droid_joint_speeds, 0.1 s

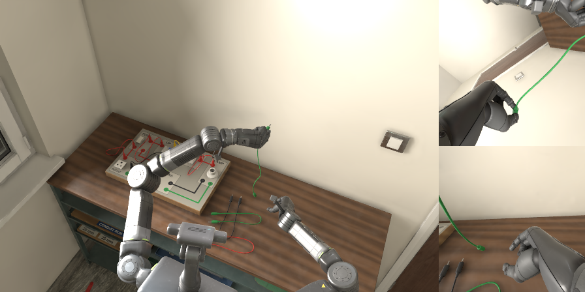R joints 118 41 -113 103 57 -37 112, 626 -84 899, 17 62 -77, 97 -26 0, 17, tips 15 24 124, 15 70 125, 6 43 74, -10 40 66, -22 40 59. L joints 121 27 -72 74 99 -35 -85, 674 8 1272, 96 -26 -9, 26 97 0, 2, tips 13 -34 124, 17 -56 125, 7 -45 62, -10 -42 56, -22 -41 51. Torso joints 168. Base. Camera -385 -306 2364, 61 29 -74, 45 -89 2

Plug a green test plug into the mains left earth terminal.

[0.00, -0.01, 0.01, 0.01, -0.01, -0.01, 0.01, 0.82, 0.000, 0.000, 0.000, 0.000, 0.000, 0.000, 0.000, 0.000, 0.000, 0.000, 0.000, 0.000, 0.000, 0.000, 0.000, 0.00, 0.01, 0.00, 0.01, 0.00, 0.00, 0.01, 1.00, 0.000, 0.000, 0.000, 0.000, 0.000, 0.000, 0.000, 0.000, 0.000, 0.000, 0.000, 0.000, 0.000, 0.000, 0.000, 0.000, 0.000, 0.000, 0.00]
